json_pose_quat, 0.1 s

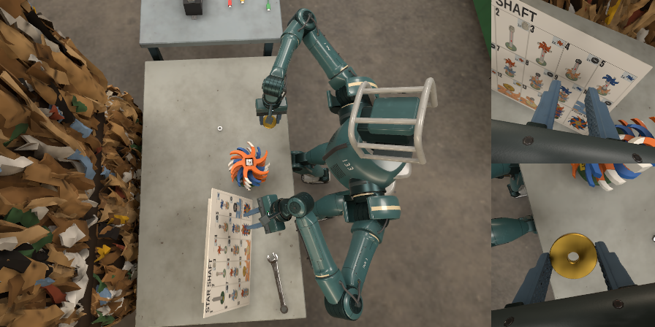R 357 -164 218, -1 17 -99, 100 3 -1, 53. L 462 225 317, 70 13 -71, 18 -98 0, 31. Base. Camera 488 301 1332, -2 -26 -97, -100 6 1
{"right": {"position": [0.357, -0.164, 0.218], "rotation": [0.064, -0.694, -0.715, -0.058], "gripper": 0.053}, "left": {"position": [0.462, 0.225, 0.317], "rotation": [0.035, -0.920, -0.082, -0.382], "gripper": 0.031}, "base": [0.000, 0.000, 0.000]}

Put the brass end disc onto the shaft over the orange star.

{"right": {"position": [0.377, -0.140, 0.255], "rotation": [0.066, -0.659, -0.747, -0.055], "gripper": 0.044}}
